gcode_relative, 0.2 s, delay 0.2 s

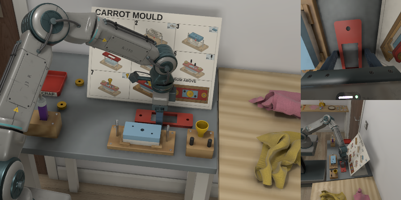R 528 -303 17, 0 -1 -100, 99 10 -1, 72. Base. Camera -459 -434 982, 73 12 -67, 19 -98 3

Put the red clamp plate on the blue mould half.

G91 G1 X0.1 Y0.3 Z-0.5
